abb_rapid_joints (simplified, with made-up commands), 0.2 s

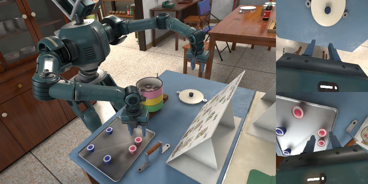R joints 93 36 -110 84 -85 72 -67, 521 -198 71, 0 0 -100, 91 42 0, 47. L joints 96 35 -102 66 -95 92 -59, 582 312 163, 0 26 -97, -100 -1 0, 44. Torso joints 349. Base. Camera 899 -582 667, -55 61 -57, 79 61 -11
T_ROB_R: MoveAbsJ [93.1,35.6,-110.5,84.1,-85.4,71.7,-67.4], v10, fine, tool0;
T_ROB_R: g_MoveTo 46.7;
T_ROB_L: MoveAbsJ [96.4,35.2,-101.9,66.2,-94.7,92.1,-59.1], v10, fine, tool0;
T_ROB_L: g_MoveTo 44.3;
Set_torso [349.3];
Set_base [0.0,0.0,0.0];

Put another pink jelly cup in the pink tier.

T_ROB_R: MoveAbsJ [92.9,35.9,-110.6,83.9,-85.7,71.5,-67.8], v30, fine, tool0;
Set_base [0.1,0.0,0.0];
